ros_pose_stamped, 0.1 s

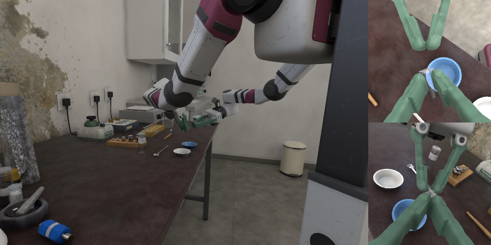R 508 5 101, 6 94 -34, 99 -3 11, 0. L 509 61 93, 12 -56 -82, -99 -15 -5, 8. Camera -278 539 293, 84 -51 -19, -51 -86 3
right_pose: {position: {x: 0.5078, y: 0.0051, z: 0.1014}, orientation: {x: -0.563, y: -0.595, z: -0.442, w: 0.366}}
right_gripper: {position: 0.0000}
left_pose: {position: {x: 0.5087, y: 0.0609, z: 0.0926}, orientation: {x: 0.718, y: -0.629, z: 0.240, w: 0.177}}
left_gripper: {position: 0.0078}

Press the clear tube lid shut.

right_pose: {position: {x: 0.5079, y: 0.0056, z: 0.1015}, orientation: {x: -0.563, y: -0.595, z: -0.442, w: 0.366}}
right_gripper: {position: 0.0004}
left_pose: {position: {x: 0.5087, y: 0.0614, z: 0.0925}, orientation: {x: 0.718, y: -0.629, z: 0.240, w: 0.177}}
left_gripper: {position: 0.0058}
